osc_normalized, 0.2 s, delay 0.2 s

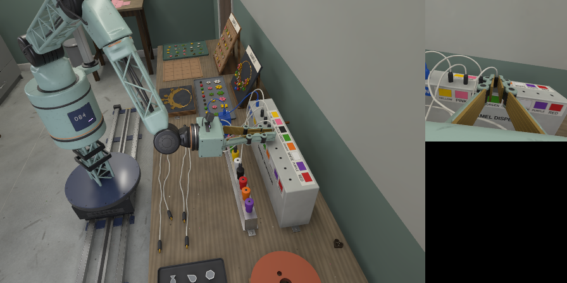R 1087 209 218, 68 72 -12, 73 -68 0, 11. Camera 1434 -450 844, -51 55 -66, 77 63 -7

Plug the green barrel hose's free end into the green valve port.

[0.007, 0.002, -0.038, -0.014, 0.016, 0.008, 1.00]
